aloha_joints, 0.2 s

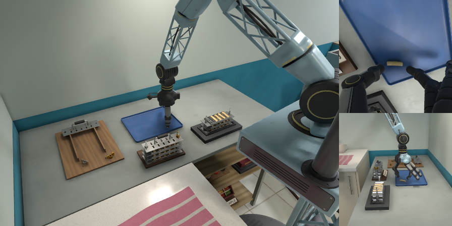R joints -23 49 -11 107 18 26 32, 675 157 871, 0 -1 -100, 85 -53 0, 57, tips 0 -41 176, 30 125 157, 0 39 178, -30 125 157. Torso joints 608. Base. Camera -162 745 1590, 67 -49 -56, -58 -82 1
[-0.404, 0.856, -0.192, 1.861, 0.311, 0.458, 0.552, 0.38, 0.000, -0.041, 0.176, 0.030, 0.125, 0.157, 0.000, 0.039, 0.178, -0.030, 0.125, 0.157, 0.608, 0.000, 0.000, 0.000]

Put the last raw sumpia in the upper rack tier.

[-0.403, 0.872, -0.187, 1.855, 0.314, 0.446, 0.552, 0.38, 0.000, -0.042, 0.176, 0.030, 0.125, 0.157, 0.000, 0.039, 0.178, -0.030, 0.124, 0.157, 0.608, 0.000, 0.000, 0.000]
